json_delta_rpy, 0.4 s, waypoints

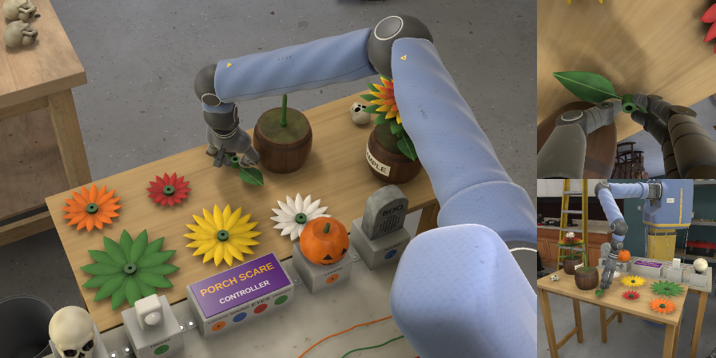R 816 -698 40, 6 -34 -94, 99 15 1, 14, tips 0 -18 176, 15 19 178, -15 19 178. Base. Camera 99 415 1499, 32 -57 -76, -86 -51 2

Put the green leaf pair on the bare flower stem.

{"arm": {"position": {"x": 2.7, "y": 4.4, "z": 63.5}, "rotation": {"roll": 0.0, "pitch": 0.0, "yaw": -1.0}, "grip": 0.00, "thumb": {"thumb_x": 0.0, "thumb_y": 2.2, "thumb_z": -0.9}, "index": {"index_x": 0.0, "index_y": -2.8, "index_z": -0.7}, "middle": {"middle_x": 0.0, "middle_y": -2.1, "middle_z": -0.6}}}
